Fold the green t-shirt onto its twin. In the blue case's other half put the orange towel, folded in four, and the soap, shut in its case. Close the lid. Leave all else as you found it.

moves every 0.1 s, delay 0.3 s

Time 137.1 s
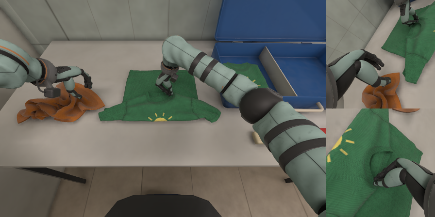C557 R501618347545588486416547527000t512534606i518539604m503541606e555573299 L431588325500600500467500406032t513483604i518438605m503438605e367537255 E500544

hold
R501498499t504523490i498488494m502492496
R502494500501500503500t504510496i499498499m501500499
R503490500502500506500t502490501i500512502m500514501
R504487500503500509500t502479501i501521502m499523501
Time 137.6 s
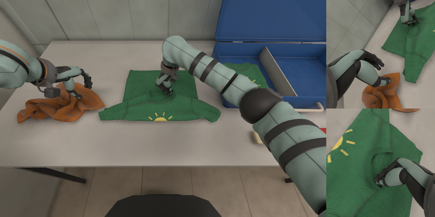C557 R501618347545588486416547527000t510540604i518537604m503539605e555572299 L431588325500600500467500406032t513483604i518438605m503438605e367537255 E500544

R505486500504500511500t503479501i500521501m500518500
R505488500504500512500t502481501i499515500m501513500
R504492499503500512500i499509499m501506499
R503496499503500511500t499494500
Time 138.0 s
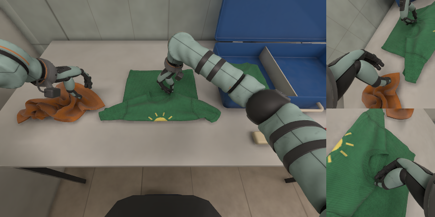C557 R502612347531595491410532529023t513523605i518557606m503559606e562574298 L431588325500600500467500406032t513483604i518438605m503438605e366537255 E500544

R503499499504500512500
R503500498504500513500
R504501498504500512500e508519488
R503501499503500509500
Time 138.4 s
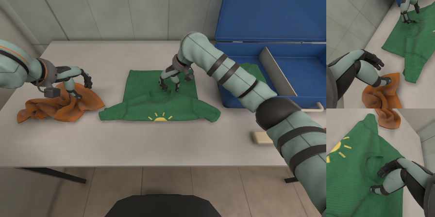C557 R503612348513599496406513530035t513516605i517563605m504564605e569579294 L431588325500600500467500406032t513483604i518438605m503438605e367537254 E500544

R502501499502500506500
R502500499501500503500
R501499499
hold
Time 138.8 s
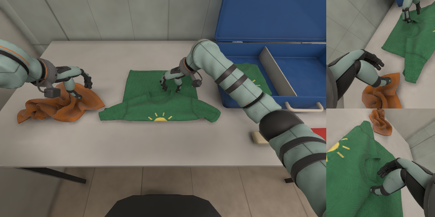C557 R503613348501600500405501530036t512515605i517563605m504564605e572586290 L431588325500600500467500406032t513483604i518438605m503438605e366537255 E500544

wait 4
R500498498
hold
hold
R501499499
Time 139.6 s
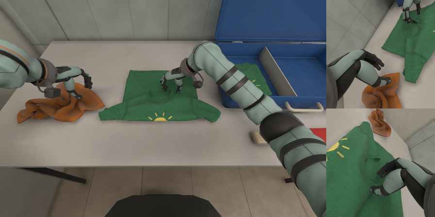C557 R503613348500600500405500530036t512515605i517563605m504564605e572586290 L431589325500600500467500406032t513483604i518438605m503438605e366537255 E500544

hold
R501501499
R501505499
R501509499
R501512499
R500511499
